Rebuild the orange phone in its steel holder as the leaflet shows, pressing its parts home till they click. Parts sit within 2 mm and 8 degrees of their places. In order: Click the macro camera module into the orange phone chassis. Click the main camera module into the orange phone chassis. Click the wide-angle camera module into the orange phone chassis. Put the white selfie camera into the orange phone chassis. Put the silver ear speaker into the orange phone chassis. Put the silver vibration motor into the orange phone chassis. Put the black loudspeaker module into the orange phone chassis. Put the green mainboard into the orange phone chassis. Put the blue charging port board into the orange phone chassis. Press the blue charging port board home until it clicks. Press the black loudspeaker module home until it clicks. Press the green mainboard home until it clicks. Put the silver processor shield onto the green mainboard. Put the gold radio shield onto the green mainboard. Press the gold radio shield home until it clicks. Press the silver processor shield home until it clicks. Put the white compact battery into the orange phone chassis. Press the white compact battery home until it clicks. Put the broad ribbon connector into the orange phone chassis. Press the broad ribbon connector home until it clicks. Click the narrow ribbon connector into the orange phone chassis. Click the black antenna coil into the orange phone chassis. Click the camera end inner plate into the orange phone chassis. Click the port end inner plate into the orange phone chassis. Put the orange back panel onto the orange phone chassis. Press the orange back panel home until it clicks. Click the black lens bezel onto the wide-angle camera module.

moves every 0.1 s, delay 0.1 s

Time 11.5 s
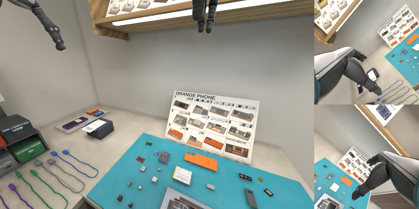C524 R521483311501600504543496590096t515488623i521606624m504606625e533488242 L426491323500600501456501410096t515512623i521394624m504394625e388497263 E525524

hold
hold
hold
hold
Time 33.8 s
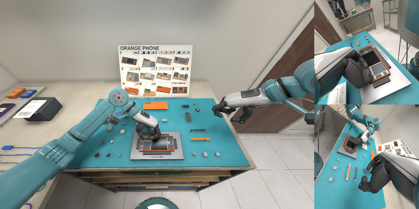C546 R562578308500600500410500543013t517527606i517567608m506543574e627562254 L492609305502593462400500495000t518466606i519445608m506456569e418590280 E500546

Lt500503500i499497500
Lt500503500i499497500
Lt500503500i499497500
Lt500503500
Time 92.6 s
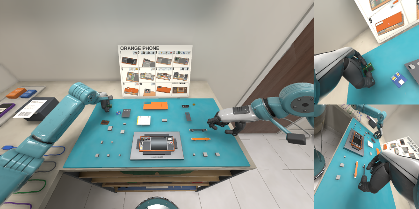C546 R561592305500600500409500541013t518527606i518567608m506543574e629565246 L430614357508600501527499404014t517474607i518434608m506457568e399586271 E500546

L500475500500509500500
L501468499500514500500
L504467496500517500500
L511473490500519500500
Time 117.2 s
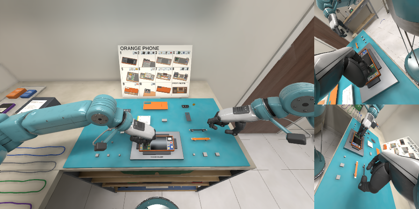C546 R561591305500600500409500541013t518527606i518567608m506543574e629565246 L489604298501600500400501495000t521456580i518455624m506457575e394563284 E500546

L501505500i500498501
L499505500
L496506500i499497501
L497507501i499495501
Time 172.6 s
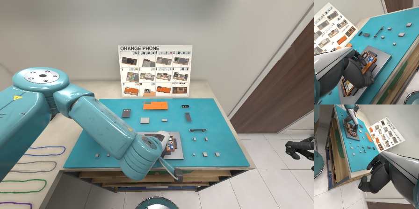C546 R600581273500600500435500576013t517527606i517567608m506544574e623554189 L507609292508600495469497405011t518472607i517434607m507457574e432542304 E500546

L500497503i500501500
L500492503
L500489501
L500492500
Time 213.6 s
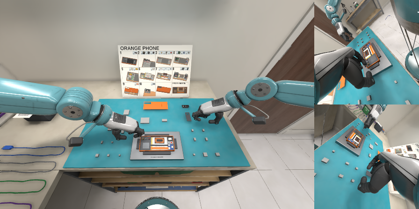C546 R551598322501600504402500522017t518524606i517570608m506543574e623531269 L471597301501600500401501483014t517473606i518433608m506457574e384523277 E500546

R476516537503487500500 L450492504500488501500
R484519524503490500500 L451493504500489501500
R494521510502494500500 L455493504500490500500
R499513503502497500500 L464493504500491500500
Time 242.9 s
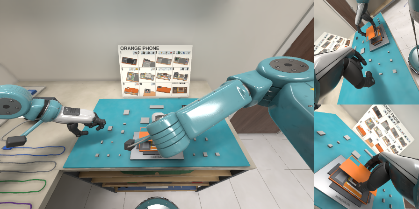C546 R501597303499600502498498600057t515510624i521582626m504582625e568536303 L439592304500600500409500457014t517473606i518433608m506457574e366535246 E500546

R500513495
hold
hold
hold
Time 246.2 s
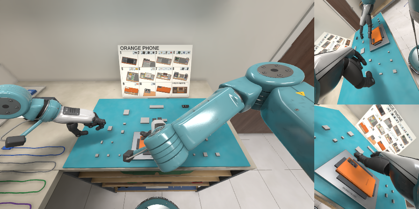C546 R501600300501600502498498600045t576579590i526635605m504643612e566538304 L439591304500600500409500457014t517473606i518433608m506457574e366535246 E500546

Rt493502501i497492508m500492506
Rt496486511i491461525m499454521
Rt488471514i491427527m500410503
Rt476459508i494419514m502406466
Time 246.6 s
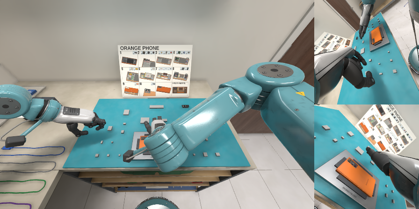C546 R501600300501600502498498600012t558595583i520620617m504624621e566538304 L439591304500600500409500457014t517473606i518433608m506457574e366535246 E500546

Rt467457496i499445502m502438454
Rt475468494i501476497
Rt485483494i500494499
Rm500499494
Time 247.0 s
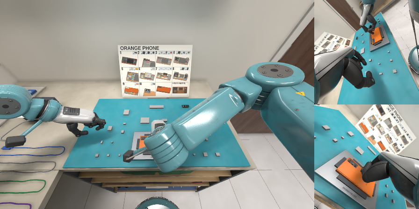C546 R501600300501600502498498600000t529552584i517553626m506544581e566538304 L439591304500600500409500457014t517473606i518433608m506457574e366535246 E500546

R500501500t497497498i500495499m500500495
R500504500499500501500t498498498i500498499
R499507499498500502500t498498499i500498499
R499508500i500499500
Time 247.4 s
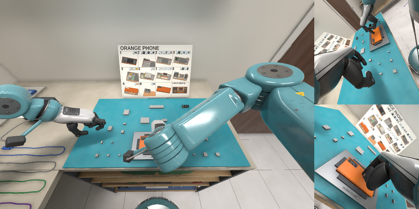C546 R501601300501600501498499600000t522546581i517549625m506544575e566539304 L439591304500600500409500457014t517473606i518433608m506457574e366535246 E500546

R499506501
R500504501i500502501
R500504501i500499500
R500505499
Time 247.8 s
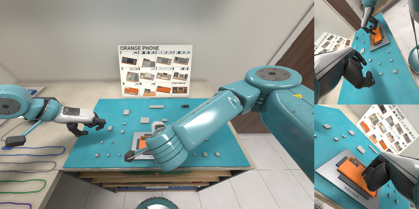C546 R500603300499600500498500600000t521545580i517547624m506544575e567541304 L439591304500600500409500457014t517473606i518433608m506457574e366535246 E500546

R500505497i500501500
R501505497
R502506498
R500507499
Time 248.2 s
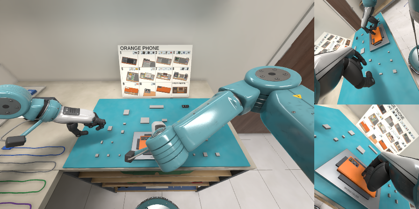C546 R500603300499600501499499600000t521545580i517548624m506544575e567541304 L439592304500600500409500457014t517473606i518433608m506457574e366535246 E500546

R497507499i500499500
R498508499
R499509499i500501501
R500511498i499503501
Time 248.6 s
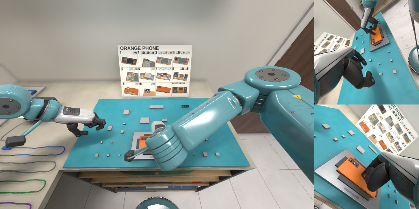C546 R500603301499600501499499600000t521545580i518545623m506544575e567541304 L439591304500600500409500457014t517473606i518433608m506457574e366535246 E500546

R500512497i499505501
Ri499504501e497502500
R499510497
R499505497i499507502
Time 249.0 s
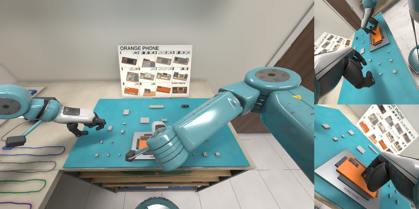C546 R500604301499600501499499600000t521544580i518544623m506544575e567541304 L439592304500600500409500457014t517473606i518433608m506457574e366535246 E500546

R499499497
R499493498i499504501
R500489499i499504501
R500492500i500501501
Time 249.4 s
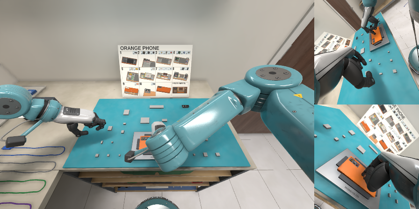C546 R500602300499600500498500600000t521544580i517547624m506544575e567540303 L439592304500600500409500457014t517473606i518433608m506457574e366535246 E500546

R500497500i500501500
hold
hold
hold
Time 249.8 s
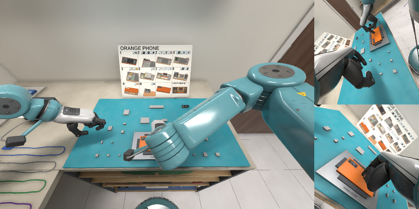C546 R500600300499600500498500600000t521544580i517547624m506544575e567539304 L439592304500600500409500457014t517473606i518433608m506457574e366535246 E500546

Rt500500508i499508503
Rt498491529i497527505
Rt496467543i498546502
Rt495449535i499547497
Rt496453517i500534495
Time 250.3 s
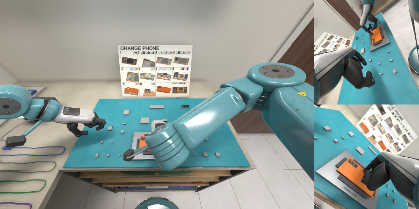C546 R500600300499600500498500600005t519537607i515572629m506544575e567539304 L439592304500600500409500457014t517473606i518433608m506457574e366535246 E500546

Rt498470501
Rt499487498
hold
R500499500t500506501i500498501
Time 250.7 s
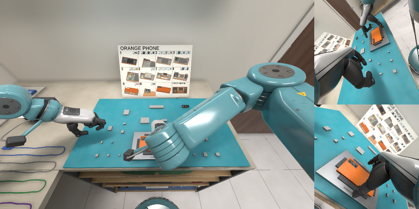C546 R500600300499600500498500600069t515490624i515606624m506544575e567539304 L439592304500600500409500457014t517473606i518433608m506457574e366535246 E500546

R500493501t500511501i500492502
R502487503t500513501i500489502
R507486510t500510498i500488501
R514489518500500501500t500510493i500489495
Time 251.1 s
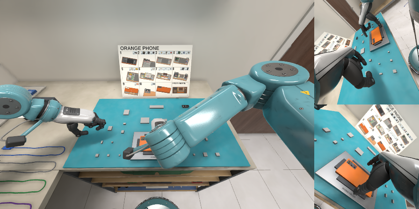C546 R501597301499600500498500600055t515500625i515596626m506544575e569536303 L439592304500600500409500457014t517473606i518433608m506457574e366535246 E500546

R518494525t500512485i500490491
R521498528500500501500t501511484i501489484e532494492
R521500529t501509488i501489486e533495492
R521500530500501501500t501511494i501490491e530498491
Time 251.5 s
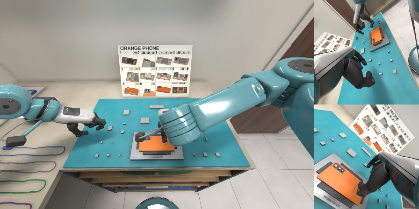C546 R507595309498600500498500600035t516513612i515583617m506544575e579535301 L439592304500600500409500457014t517473606i518433608m506457574e366535246 E500546

R521500530500501501500t501510498i501490497e528500490
R522500529t501505499i501494499e525499490
R522500528500500501500t501506500i501495500e525500489
R521500529500500502500t500502500i500499499e523501489
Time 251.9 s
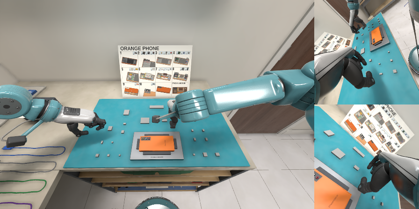C546 R518595323497600499499501600018t517524606i517570608m506544575e593534296 L439592304500600500409500457014t517473606i518433608m506457574e366535246 E500546

R521499530t500500499i501495498m500500498e519500490
R521501529t500497500i500498500m500500499e517501491
R520500529501500501500t500502500i500497501e513501492
R521500529t501507498i501494498m500500499e513501492
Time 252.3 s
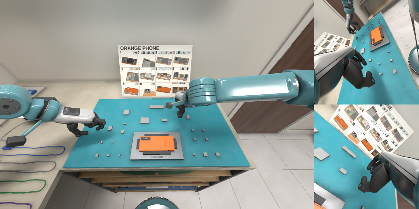C546 R526595334495600499499501600015t517525606i518567607m506543573e599534293 L439592304500600500409500457014t517473606i518433608m506457574e366535246 E500546

R522500529500501502500t500501500i500499500m500500501e511501493
R521501529t500502499i500497499
R519504527t500499501i500502501
R517508524501500501500i500501501
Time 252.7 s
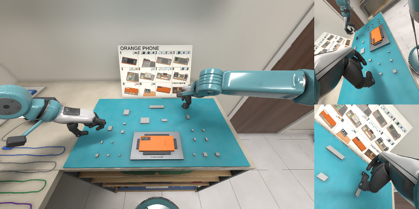C546 R535595348493600499500501600010t517528605i518564607m506543574e604535290 L439592304500600500409500457014t517473606i518433608m506457574e366535246 E500546

R514513519
R510518513
R506522507500500501500
R503521504
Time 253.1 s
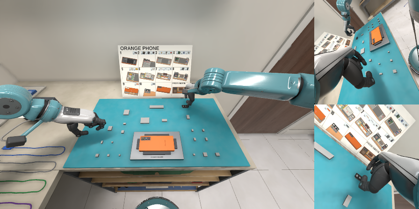C546 R540600355492600500499500600011t518528606i518566608m506543574e604538290 L439592304500600500409500457014t517473606i518433608m506457574e366535246 E500546

R502518503
R501514502
R501508501
hold
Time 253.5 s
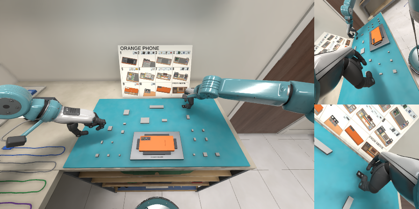C546 R541608356491600500499500600011t518528606i518566608m506543574e604542290 L439592304500600500409500457014t517473606i518433608m506457574e366535246 E500546

R500501500
Re499496501
R500500500
hold
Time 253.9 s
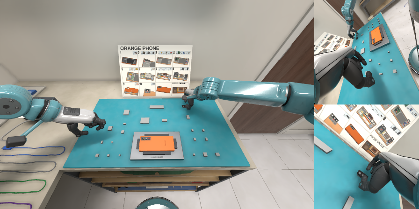C546 R542609356492600500500500600011t518528606i518566608m506543574e604542290 L439592304500600500409500457014t517473606i518433608m506457574e366535246 E500546

R500500500
R500504501
R500508501
R500510500
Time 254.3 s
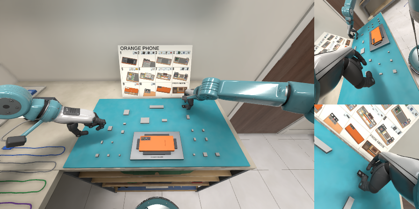C546 R542610357491600500499500600011t518528606i518566608m506543574e603543290 L439592304500600500409500457014t517473606i518433608m506457574e366535246 E500546

R500508500
R500505500
hold
R500500500
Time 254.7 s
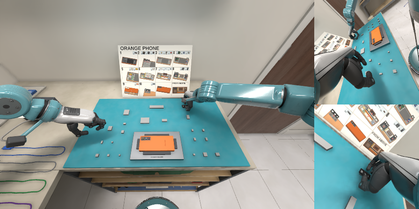C546 R542612357492600500499500600011t518528606i518566608m506543574e603544290 L439592304500600500409500457014t517473606i518433608m506457574e366535246 E500546

Rt500502500i500497500
Rt500505500i500495500
hold
Ri501495500
Rt500502500i501495500
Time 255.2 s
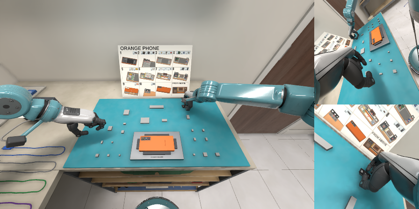C546 R542612357492600500499500600005t518532606i518562608m506543574e603544290 L439592304500600500409500457014t517473606i518433608m506457574e366535246 E500546

Ri501495500
Rt500498500i500499499
Rt500500499i500498498m500500498
Rm500500497
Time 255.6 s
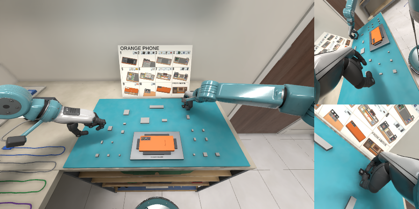C546 R542612357492600500500500600004t517532606i519559608m506543574e603544290 L439592304500600500409500457014t517473606i518433608m506457574e366535246 E500546

Rt500503499i500497499
Rm500500497
Rm500500497
Rm500500497
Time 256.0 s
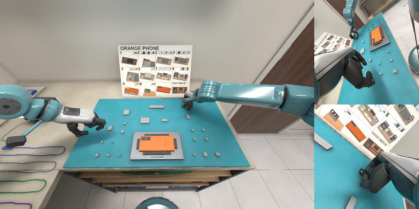C546 R542612357492600500499500600003t517533606i518559608m506543570e603544290 L439592304500600500409500457014t517473606i518433608m506457574e366535246 E500546

R500500500i501496498m500500497
R500496500
R500490500
R500478500
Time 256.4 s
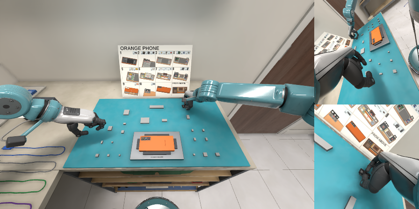C546 R542611356491600500499500600003t518533607i518559608m506543567e603544290 L439592304500600500409500457014t517473606i518433608m506457574e366535246 E500546

R498468498
R487468488
R476476476500501500500e496486503
R467487468e490491507
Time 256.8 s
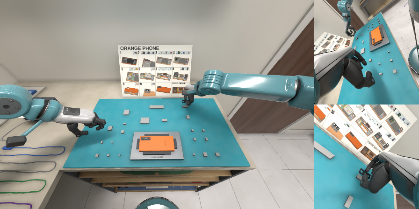C546 R538599353491600500500500600003t518533607i519559608m506543567e604539290 L439592304500600500409500457014t517473606i518433608m506457574e366535246 E500546

R464496465500501500500e484496510
R463500463
R463500463499501500500
R462500463
